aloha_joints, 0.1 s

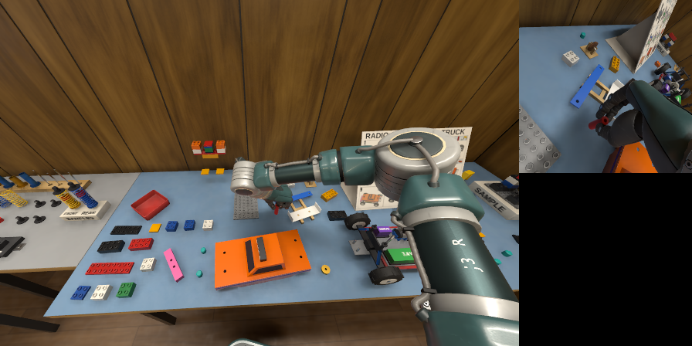R joints 99 6 -113 96 73 -99 144, 512 36 896, 3 -2 -100, 59 -80 3, 5, tips 15 36 124, 24 55 125, 6 58 125, -10 41 57, -22 41 52. Torso joints 663. Base. Camera 136 16 1391, 72 15 -68, 21 -98 0
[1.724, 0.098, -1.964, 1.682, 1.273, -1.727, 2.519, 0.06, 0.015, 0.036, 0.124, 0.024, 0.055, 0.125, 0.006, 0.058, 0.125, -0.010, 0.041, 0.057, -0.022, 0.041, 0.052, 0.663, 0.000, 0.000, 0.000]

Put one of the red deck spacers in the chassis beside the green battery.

[1.736, 0.105, -1.963, 1.692, 1.281, -1.728, 2.518, 0.00, 0.016, 0.047, 0.121, 0.023, 0.049, 0.123, 0.006, 0.054, 0.123, -0.010, 0.042, 0.057, -0.021, 0.041, 0.051, 0.663, 0.000, 0.000, 0.000]
